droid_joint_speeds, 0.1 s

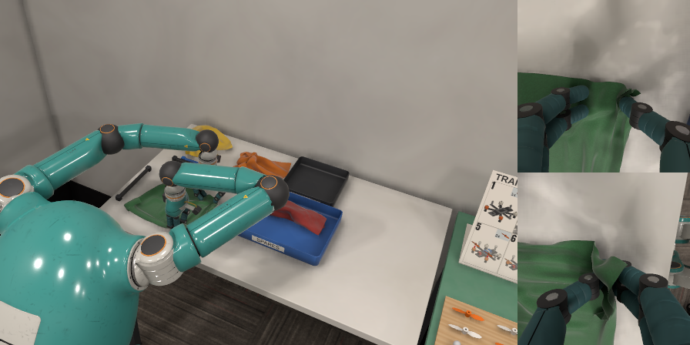R joints 129 68 -82 139 96 -82 -81, 369 -116 29, 10 0 -100, -100 0 -10, 0, tips 0 -2 146, 12 1 146, -12 4 148. L joints 128 19 -78 62 -85 90 -19, 540 -119 17, 0 -1 -100, 0 -100 1, 32, tips 0 26 145, 12 -24 146, -12 -24 146. Torso joints 315. Base. Camera -546 -745 1163, 71 29 -64, 42 -91 5

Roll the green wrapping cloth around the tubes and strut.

[0.00, 0.00, 0.00, 0.00, 0.00, 0.00, 0.00, 1.00, 0.000, 0.000, 0.000, 0.000, 0.000, 0.000, 0.000, 0.000, 0.000, 0.01, 0.01, 0.01, 0.01, 0.01, 0.01, 0.00, 0.73, 0.000, 0.000, 0.000, 0.000, 0.000, 0.000, 0.000, 0.000, 0.000, 0.000, 0.000, 0.000, 0.00]
